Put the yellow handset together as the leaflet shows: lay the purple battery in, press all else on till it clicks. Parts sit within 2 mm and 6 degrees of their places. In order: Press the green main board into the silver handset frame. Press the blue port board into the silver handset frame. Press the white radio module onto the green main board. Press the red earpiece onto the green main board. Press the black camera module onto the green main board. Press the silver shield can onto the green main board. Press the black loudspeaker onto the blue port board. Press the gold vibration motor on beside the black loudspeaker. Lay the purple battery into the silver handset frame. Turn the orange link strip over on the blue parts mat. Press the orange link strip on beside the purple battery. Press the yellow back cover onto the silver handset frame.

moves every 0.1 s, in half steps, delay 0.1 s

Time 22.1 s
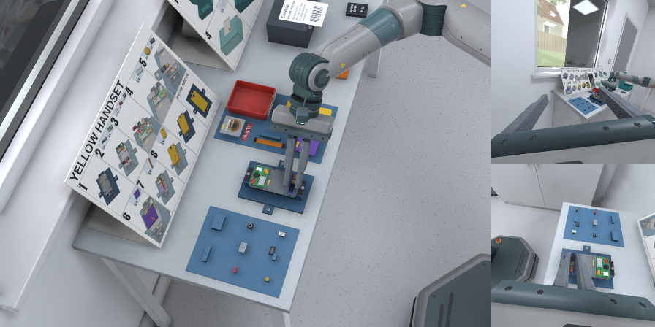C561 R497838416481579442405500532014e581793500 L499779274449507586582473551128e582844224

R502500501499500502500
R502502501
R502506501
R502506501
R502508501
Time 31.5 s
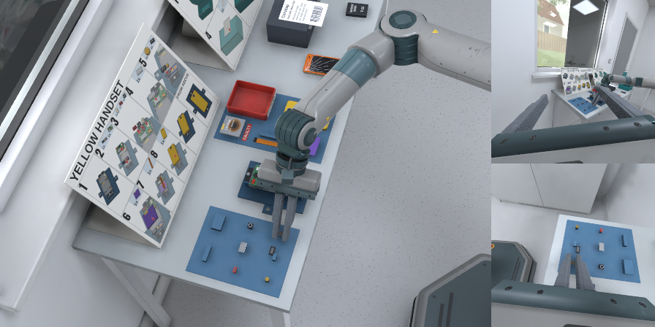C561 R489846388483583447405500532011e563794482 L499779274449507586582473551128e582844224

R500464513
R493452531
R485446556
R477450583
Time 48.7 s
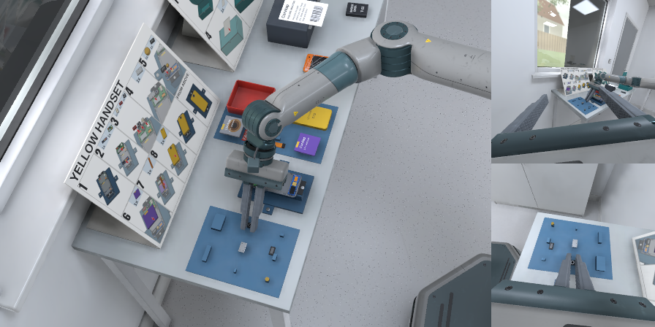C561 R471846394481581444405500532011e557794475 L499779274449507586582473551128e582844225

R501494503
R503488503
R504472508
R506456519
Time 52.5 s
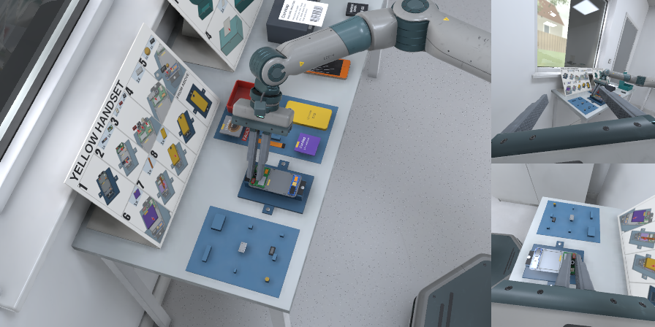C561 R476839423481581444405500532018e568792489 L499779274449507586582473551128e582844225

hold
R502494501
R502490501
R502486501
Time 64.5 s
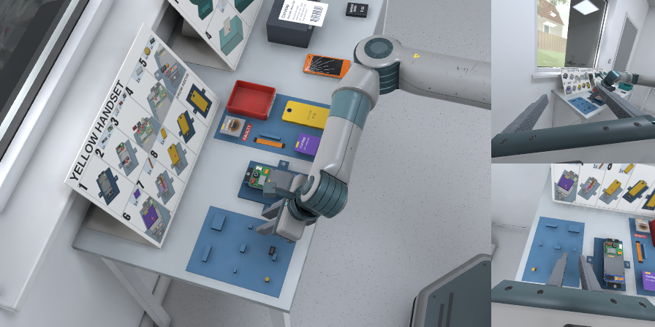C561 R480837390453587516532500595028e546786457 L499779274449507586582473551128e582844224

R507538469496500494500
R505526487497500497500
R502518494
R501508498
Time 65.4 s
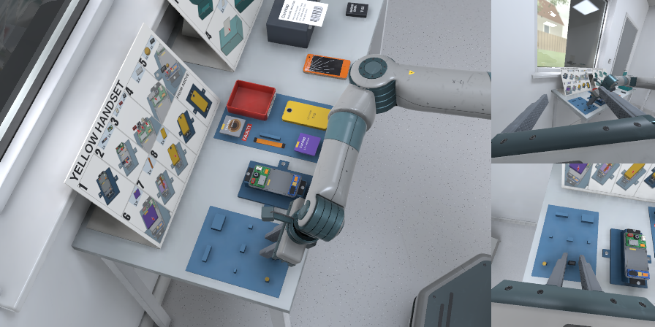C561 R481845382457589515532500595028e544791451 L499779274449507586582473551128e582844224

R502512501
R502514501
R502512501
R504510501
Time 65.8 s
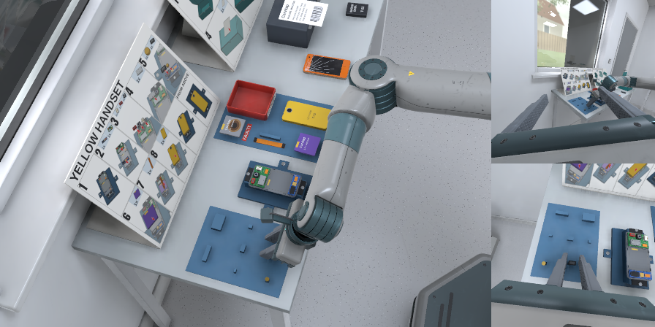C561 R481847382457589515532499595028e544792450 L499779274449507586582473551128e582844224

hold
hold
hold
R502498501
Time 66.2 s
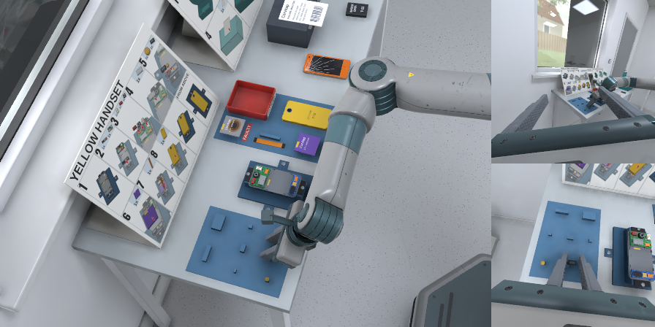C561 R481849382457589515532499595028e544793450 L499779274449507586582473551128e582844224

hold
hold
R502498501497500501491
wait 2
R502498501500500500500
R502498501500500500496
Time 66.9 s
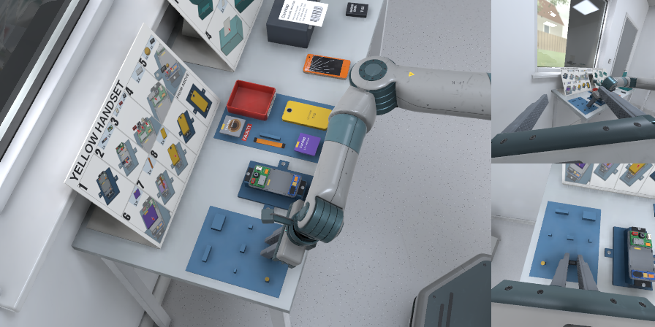C561 R481849382457589514532500595020e544793451 L499779274449507586582473551128e582844224

hold
R502496501500500500490
R502492501500500500490
R502486501500500500491
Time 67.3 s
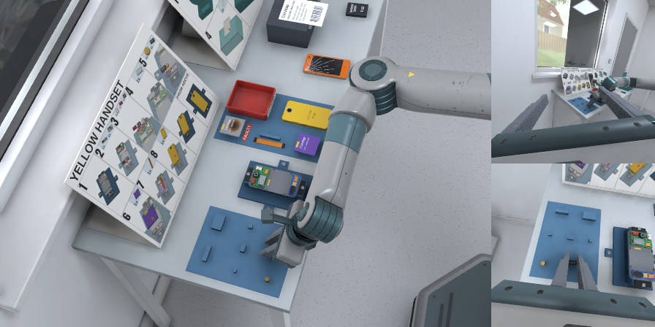C561 R481849382457589514532500595018e544793451 L499779274449507586582473551128e582844224

R502478501
R503468503
R507456511
R512446526
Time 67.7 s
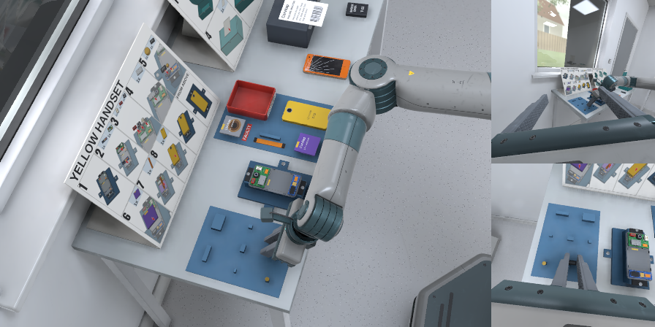C561 R481846382457589514532500595018e544792451 L499779274449507586582473551128e582844224

R523444553
R533448583
R544460610
R550474623
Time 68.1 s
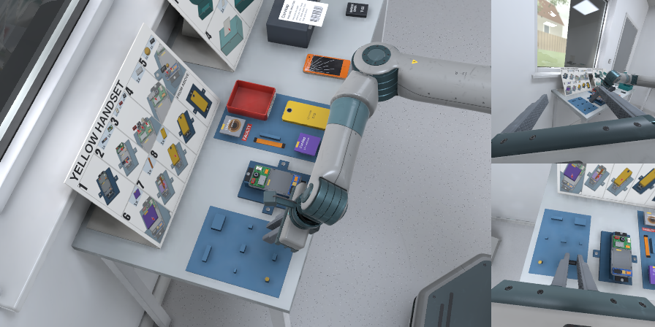C561 R484838389457589514531500595018e546787458 L499779274449507586582473551128e582844224

R547490618e559492603
R543502602
R533510577
R525516554
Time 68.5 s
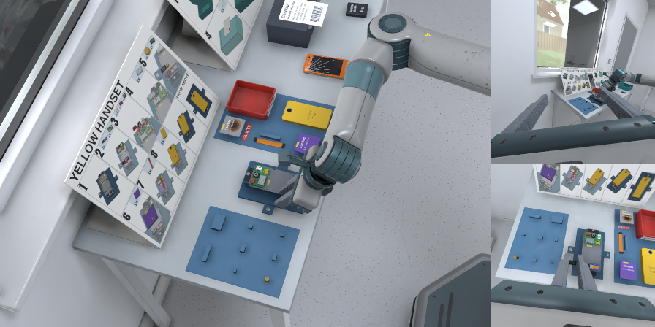C561 R491835408457589514531501595018e556786475 L500779274449507586582473551128e582844224

R515516533
R508512518
R504508508
hold
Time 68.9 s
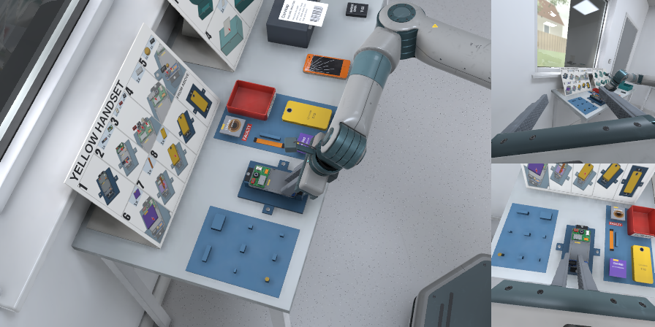C561 R494837415457589514532500595018e560787482 L499779274449507586582473551128e582844224

hold
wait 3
R504500501
R504504501
R502506501
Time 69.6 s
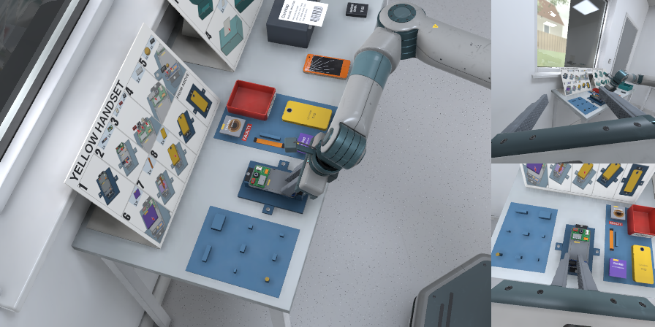C561 R494838415457589514532500595018e561788482 L499779274449507586582473551128e582844224

R502508501
R502508501
R502510501
R502512501
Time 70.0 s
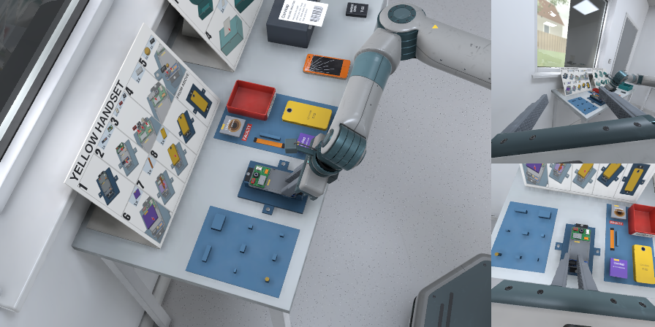C561 R494839415457589514532500595018e561788482 L500779274449507586582473551128e582844224

R502516501500500500500
R502518501
R504522501
R504522501
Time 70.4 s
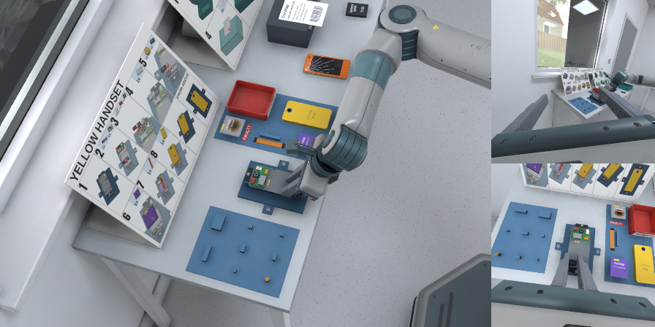C561 R494839415456589514532500595018e561789481 L500779274449507586582473551128e582844224

R504524501
hold
hold
R504516501
R504510501
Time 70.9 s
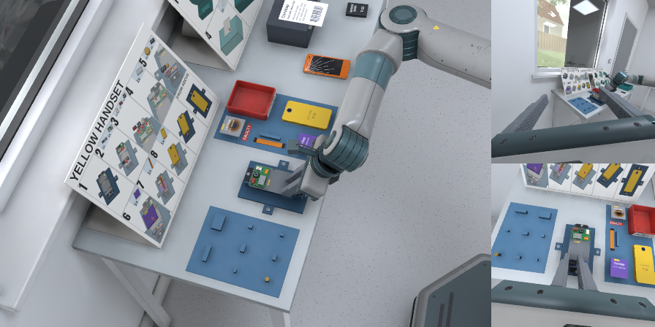C561 R494839415455588515532500595018e561789482 L500779274449507586582473551128e582844225

R504502501
R504498501499500497510
R502496501501500498506
R502490501
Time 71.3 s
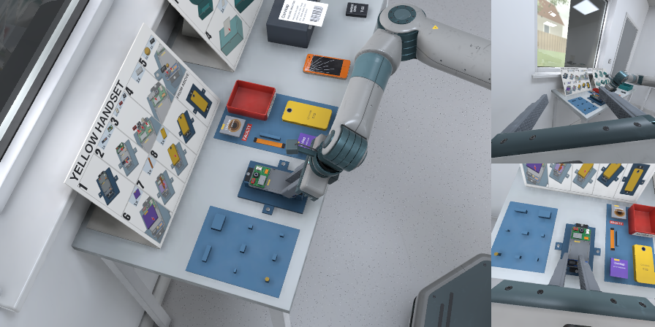C561 R494840415457589514532500595028e561789482 L499779274449507586582473551128e582844224

R502486501
R502486501
R502488501
hold
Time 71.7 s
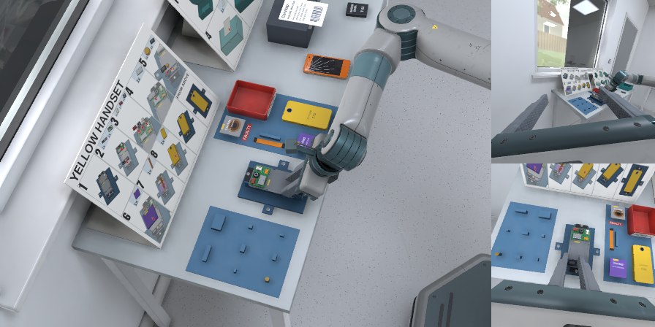C561 R494838415457589515532500595024e560788481 L499779274449507586582473551128e582844224

hold
hold
R500490494499488502492
R499480487499476504500
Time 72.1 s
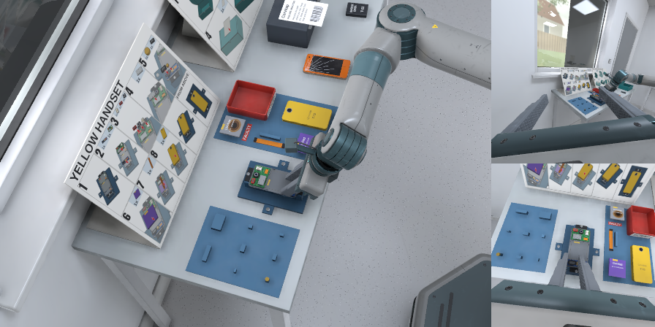C561 R494837415457589515531500595024e560787481 L499779274449507586582473551128e582844224

R493474472496462505500
R489474460496456505500
R485478448496454505500
R483482438498452506500e491490490
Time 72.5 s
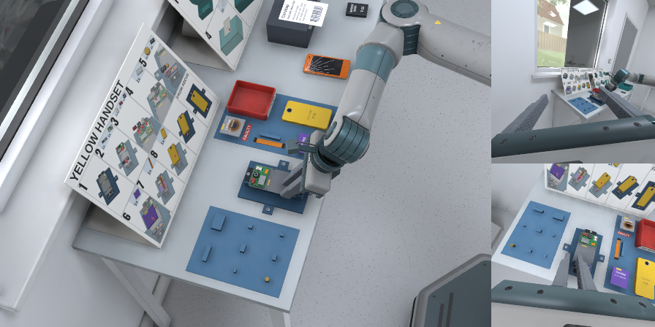C561 R493834410453588504511501599016e562786483 L500779274449507586582473551128e582844224

R482486434498452506500
R483490432498452506500
R482492434496452505500
R482494434496452505500
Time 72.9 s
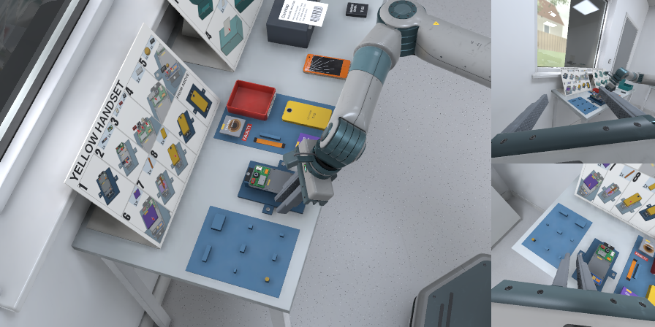C561 R489832398452587489481502598016e560785481 L499779274449507586582473551128e582844224

R483496432496452505500
R483498432496452505500
R485502432496452505500
R485504432496452505500
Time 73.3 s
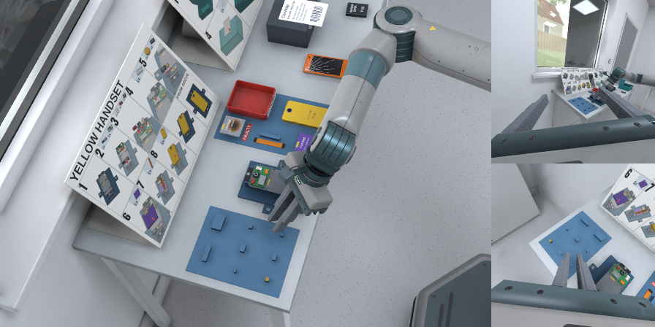C561 R486832388454586476458503591016e558786479 L499779274449507586582473551128e582844224

R485506432498452506500
R484508434498452506500e482508470
R486512435496452505500
R486516435496452505500
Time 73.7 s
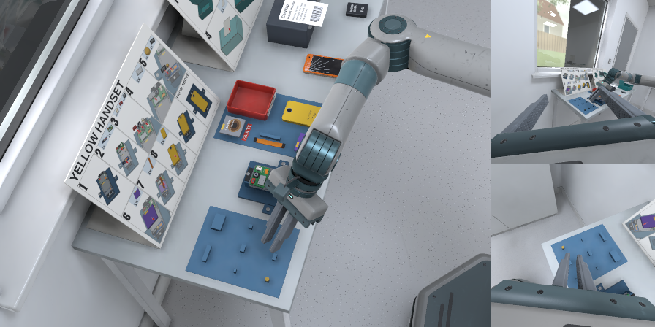C561 R483833375462584462432503573016e554788473 L499779274449507586582473551128e582844224

R487520437496452505500
R488524442495452507500
R490528452495454507500
R494530464497454507500
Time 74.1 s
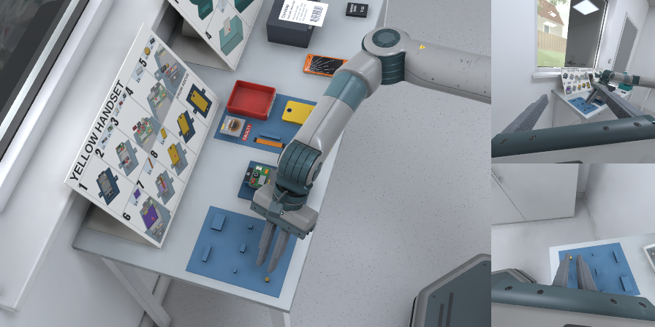C561 R481837366470582452416502555016e552790468 L499779274449507586582473551128e582844225

R498526476498460506500
R500520487499468504500
R504514495499480502500
R504510500499488502500
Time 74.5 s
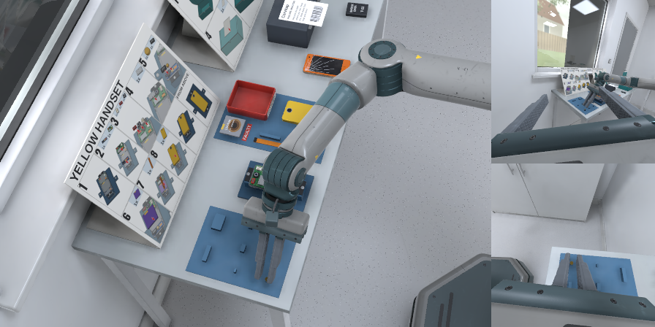C561 R480841362480581445406500535016e550794463 L499779274449507586582473551128e582844225

hold
R502500501
hold
hold
R503502499
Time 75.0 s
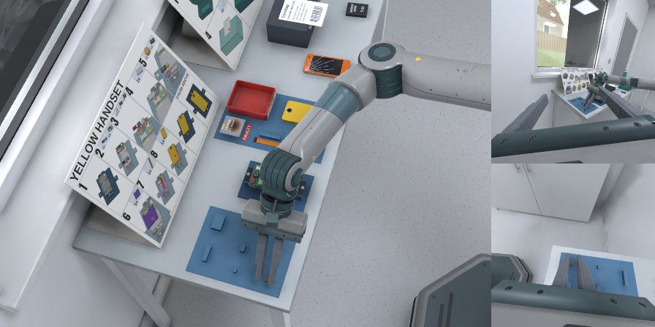C561 R480842362481581444405500532016e550796462 L499779274449507586582473551128e582844225

R503506499
R503512499
R503512499
R502512501
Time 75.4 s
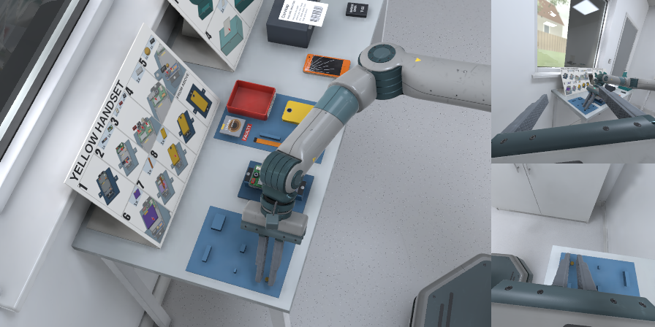C561 R480844362481581445405500532016e550797462 L499779274449507586582473551128e582844225

R502508501
hold
R502502501
hold
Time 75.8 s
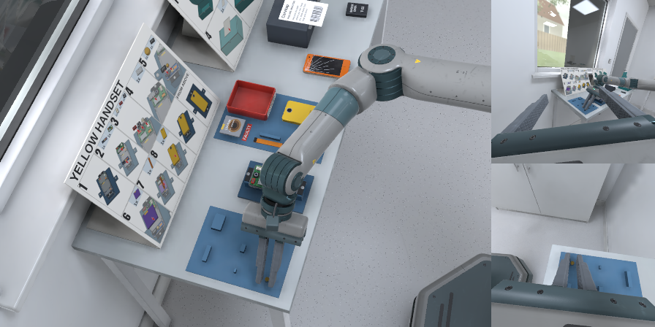C561 R480845362481581445405500532016e550797462 L499779274449507586582473551128e582844225

hold
hold
R502498501500500500493
hold
hold
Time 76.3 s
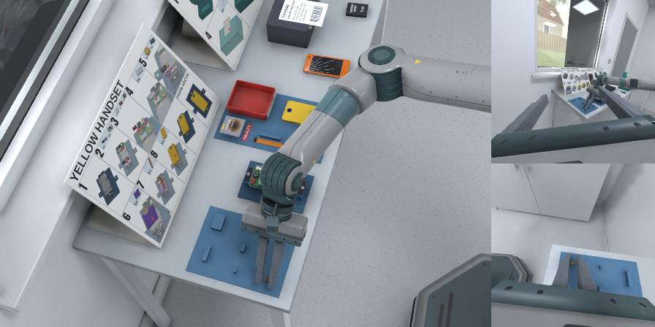C561 R480846362481581445405500532014e550798462 L499779274449507586582473551128e582844225

hold
R503496503500500500491
hold
hold
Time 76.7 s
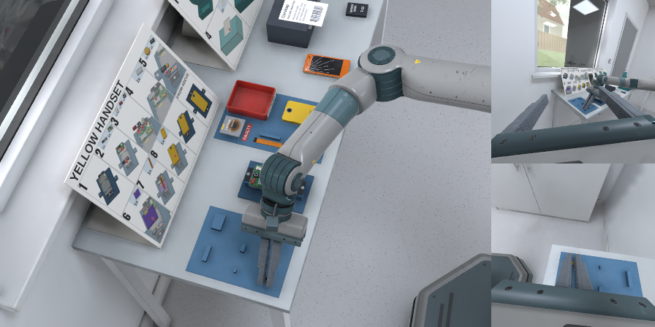C561 R480846362481581445405500532007e550797462 L499779274449507586582473551128e582844225

R502494501
R502486501
R505470510
R509452522
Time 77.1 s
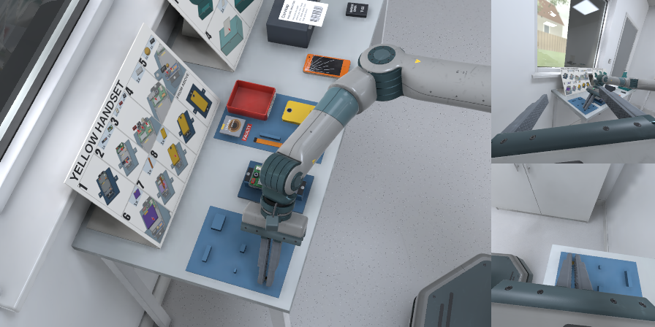C561 R480845362481581445405500532007e550797462 L499779274449507586582473551128e582844225

R517442551
R527440576
R535450605
R542462622
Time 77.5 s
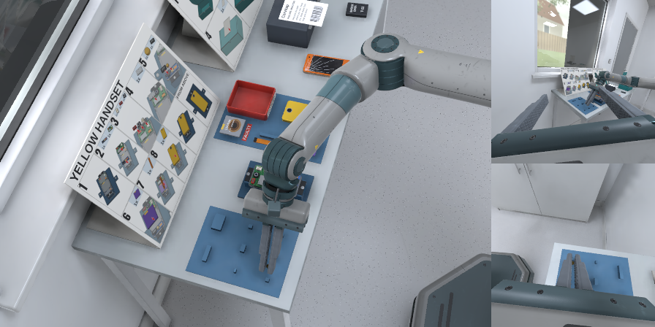C561 R483836370481581445405499532007e554792471 L499779274449507586582473551128e582844225

R544474632
R546484635
R545494636
R546502635e580498583
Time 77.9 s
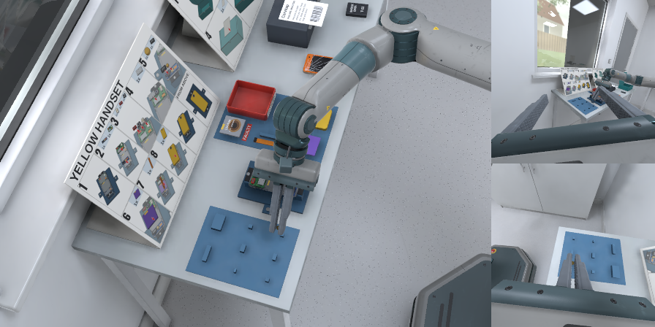C561 R489832389481581445405499532007e563791484 L499779274449507586582473551128e582844225

R542512621
R536516603
R526522574
R517522551
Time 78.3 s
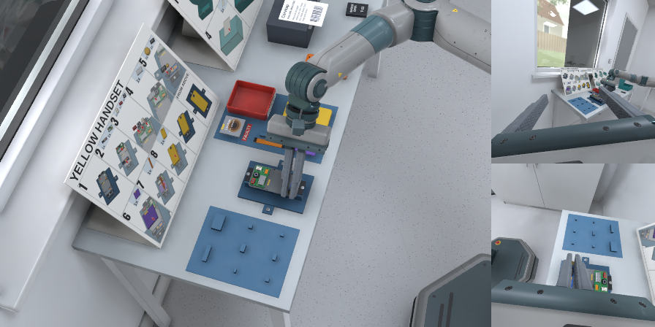C561 R495833409481581444405500532007e576791496 L500779274449507586582473551128e582844224

R511520528
R507516515
hold
hold
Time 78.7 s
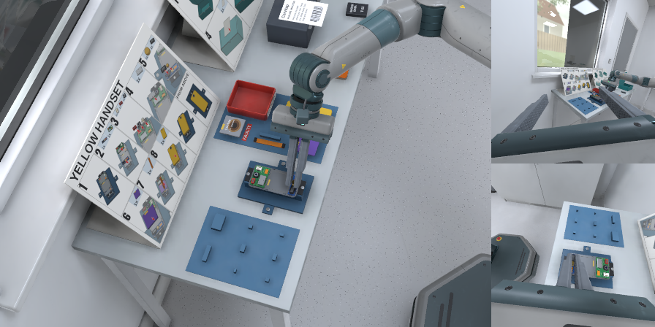C561 R497837416481581445405500532007e581793500 L499779274449507586582473551128e582844224

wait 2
R502500501
hold
R500504500
R502506501
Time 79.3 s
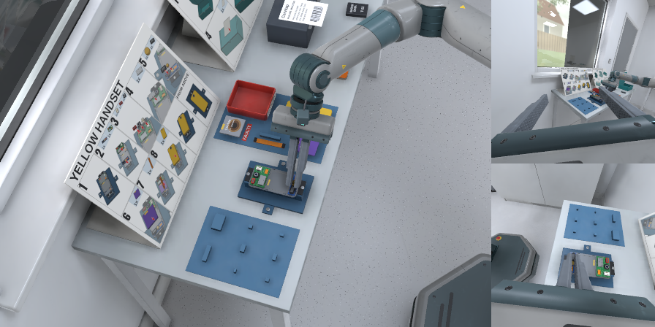C561 R497838416481581445405500532007e581794500 L499779274449507586582473551128e582844224

R502508501
R502508501
R502508501
R502512501
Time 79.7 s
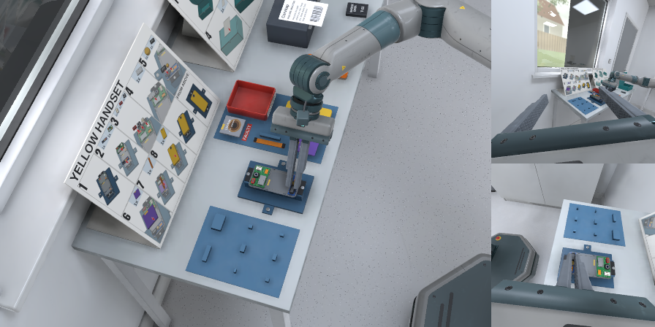C561 R497839416481581444405500532007e581794500 L500779274449507586582473551128e582844224

R502514501
R502518501
R502520501
R502522501
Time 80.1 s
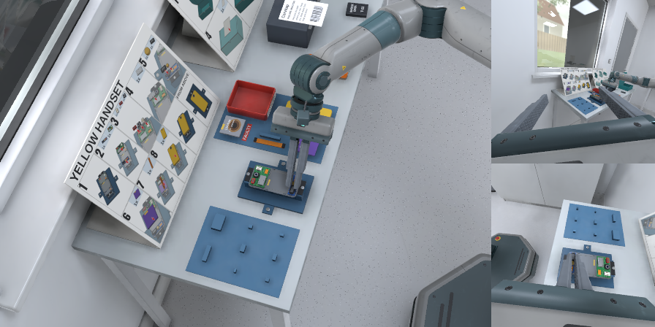C561 R497839416481581444405500532007e581794500 L500779274449507586582473551128e582844224

R502522501
hold
hold
R502516501
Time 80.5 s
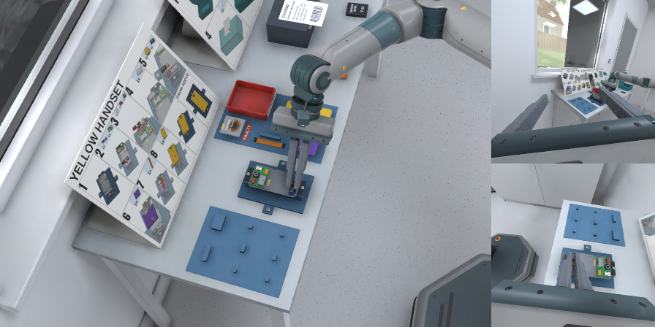C561 R497839416481580444405499532007e581795500 L500779274449507586582473551128e582844224

R502510501
R502502501
R502498501501500498510
R502496501500500500507
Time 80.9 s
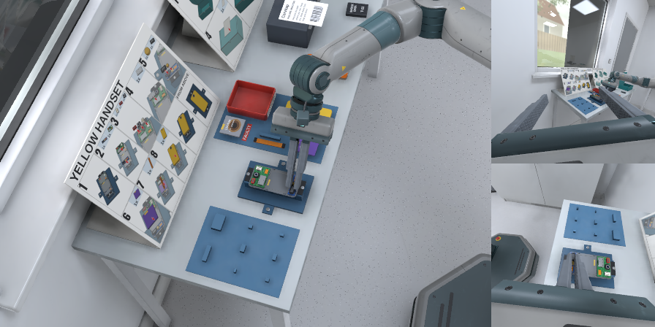C561 R497839416481581444405500532013e581795499 L499779274449507586582473551128e582844224

hold
R504486501
R504486501
R502488501
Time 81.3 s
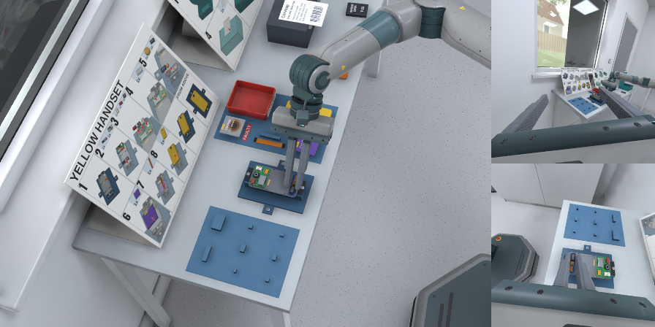C561 R497838416481581444405500532014e581794500 L500779274449507586582473551128e582844224

hold
R502496501
hold
hold
R502492505500512500540
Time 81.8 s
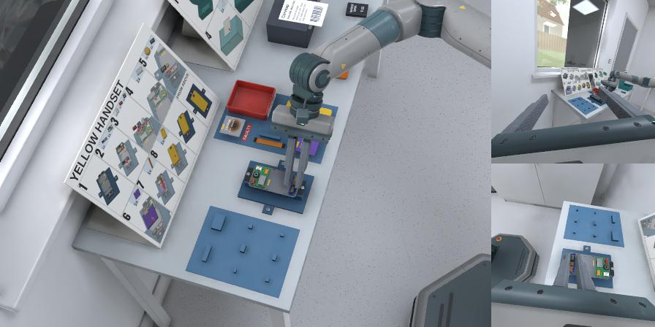C561 R497837416481581444405500532014e581794500 L499779274449507586582473551128e582844224

R503488510500526500540
R504484518501538498533
R507484528501544498500
R508486535501546498500
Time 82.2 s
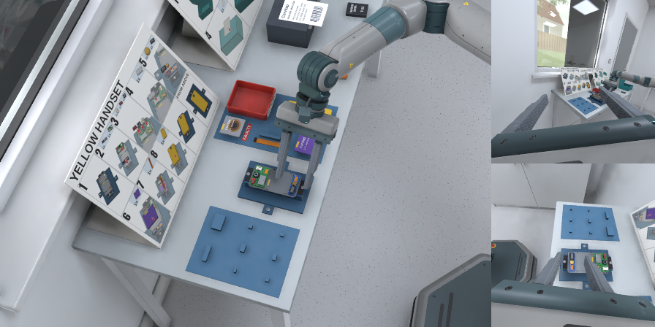C561 R497835417474581448411500545059e583792501 L499779274449507586582473551128e582844224

R509490540501548498500
R511492540501548498500
R510494542501550498500
R510496542501548498500
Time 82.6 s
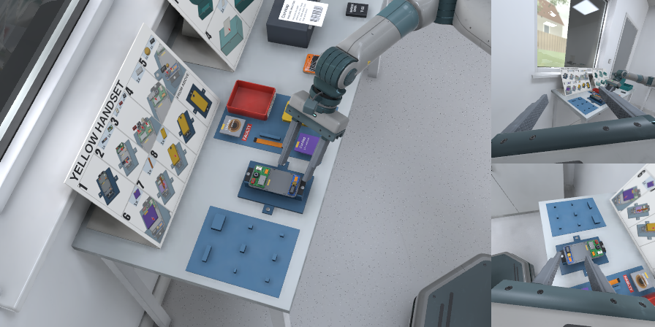C561 R499834424462582457426501567059e589790506 L500779274449507586582473551128e582844224

R511498545501548498500e526490516
R512500543501548498500e519490511
R511502545501550498500
R511502545501550498500
